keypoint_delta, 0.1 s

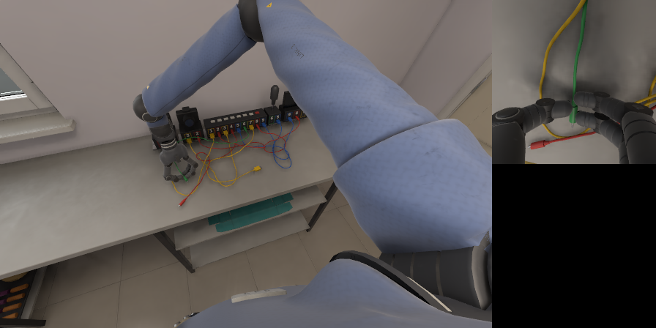R -279 692 521, 11 99 -12, 78 -1 62, 2, tips 0 -14 159, 15 9 160, -15 13 161. Base. Head -19 49. Camera 709, 0 76 66, 100 0 0

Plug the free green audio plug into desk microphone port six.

R503486502503501502497501496t500508496i500495497m500493497 B500500500
